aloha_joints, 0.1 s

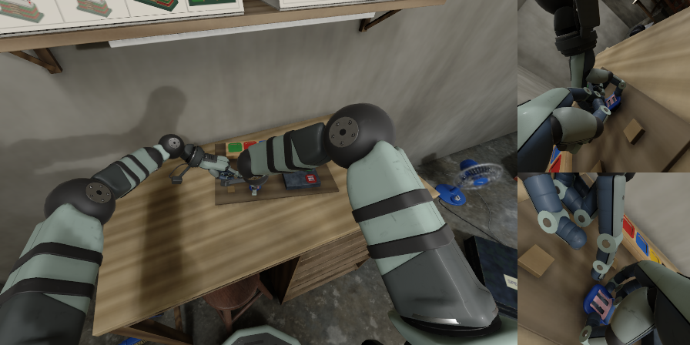R joints 117 -3 38 88 46 6 12, 578 -61 17, -3 -1 -100, 98 -21 -3, 17, tips 14 18 91, 14 59 91, 5 37 55, -8 34 49. L joints 95 11 31 43 -40 -57 -67, 593 30 47, -2 -28 -96, 10 95 -28, 0, tips 27 -65 79, 24 -93 102, 5 -34 54, -8 -32 49. Torso joints 677. Base. Head -8 48. Camera 134 -10 589, 66 -9 -75, -14 -99 0
[1.655, 0.185, 0.541, 0.745, -0.707, -1.002, -1.166, 0.00, 0.027, -0.065, 0.079, 0.024, -0.093, 0.102, 0.005, -0.034, 0.054, -0.008, -0.032, 0.049, 2.038, -0.052, 0.665, 1.529, 0.803, 0.100, 0.210, 0.21, 0.014, 0.018, 0.091, 0.014, 0.059, 0.091, 0.005, 0.037, 0.055, -0.008, 0.034, 0.049, 0.677, 0.000, 0.000, 0.000, -0.139, 0.837]

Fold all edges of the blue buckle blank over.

[1.657, 0.185, 0.539, 0.748, -0.707, -1.000, -1.165, 0.00, 0.027, -0.065, 0.080, 0.024, -0.093, 0.102, 0.005, -0.034, 0.055, -0.008, -0.032, 0.049, 2.067, -0.007, 0.641, 1.583, 0.694, 0.134, 0.071, 0.03, 0.014, 0.023, 0.089, 0.015, 0.052, 0.089, 0.005, 0.037, 0.054, -0.008, 0.034, 0.048, 0.677, 0.000, 0.000, 0.000, -0.139, 0.837]
